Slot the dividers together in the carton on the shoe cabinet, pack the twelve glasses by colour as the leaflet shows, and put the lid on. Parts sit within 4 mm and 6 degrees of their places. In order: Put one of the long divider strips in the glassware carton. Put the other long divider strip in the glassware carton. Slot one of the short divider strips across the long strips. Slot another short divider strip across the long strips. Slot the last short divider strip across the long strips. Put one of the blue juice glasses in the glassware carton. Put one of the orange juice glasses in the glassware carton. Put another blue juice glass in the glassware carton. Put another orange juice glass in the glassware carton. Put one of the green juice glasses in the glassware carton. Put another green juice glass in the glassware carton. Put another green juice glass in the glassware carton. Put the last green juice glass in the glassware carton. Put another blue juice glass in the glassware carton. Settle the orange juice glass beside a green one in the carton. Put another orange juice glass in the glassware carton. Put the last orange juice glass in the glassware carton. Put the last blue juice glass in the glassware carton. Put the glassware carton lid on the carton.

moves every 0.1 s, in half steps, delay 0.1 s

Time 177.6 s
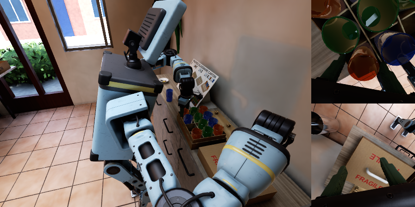C534 R572624321500600500417500555070e511591277 L545655445500600501443501418070e526584518

R504504512500492500500 L501472502
R507508522500486500500 L499454508
R511512534500478500500 L493442520498500501512
R515514546500472500500 L486454551
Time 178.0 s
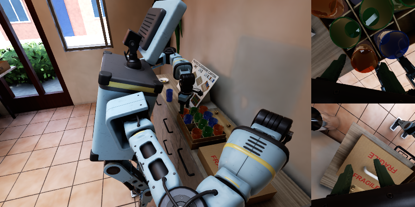C534 R574626325500600500411500546045e515590279 L544646447500600500443500418079e524579521

R517516550500468500500 L477478580
R518518554500466500500 L472492599e432494583
R518518554500466500500 L471496604
R518518554502466499500 L470496607
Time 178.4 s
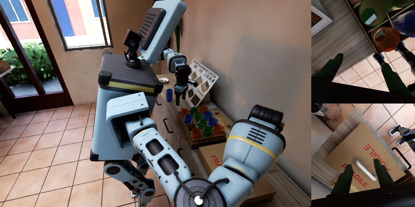C534 R578629337500600500403500523045e523590283 L538643467500600500443500418082e510578538

R517518552502466499500 L470496607
R517516552499466498500 L470496607
R518518551500466500500 L469496608e396510558
R516518545500470500500 L469496608
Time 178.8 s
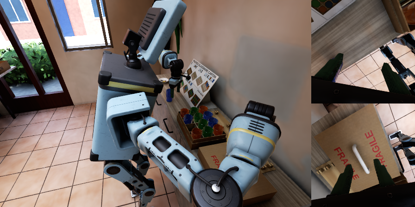C534 R581633348500600500400500497045e532591289 L532642490500600499443500418082e487581553

R513514538500476500500 L471496604
R508508527502484499500 L472498596
R505504516502490499500 L476498585
R502502506 L483498560
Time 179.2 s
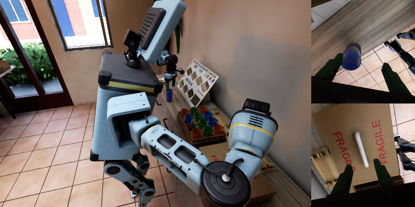C534 R583635354500600500401500483045e537591293 L526641511500600499443499418082e466586560

R501502502500498500500 L490498537
L496500518
L499500506
hold
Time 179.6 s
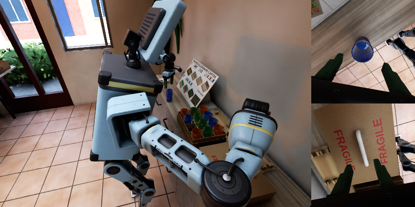C534 R583636355500600500402500482045e537591293 L524641516500600500443500418082e461587561

hold
L502506499
L504516499
L506532501
L507546502
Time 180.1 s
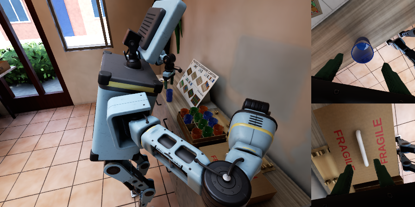C534 R583636355500600500402500482045e537591293 L525643516500600500443500418082e462588561

L506552501
L503550500e507506500
Re500492500 L500536500
L500522500500500497468
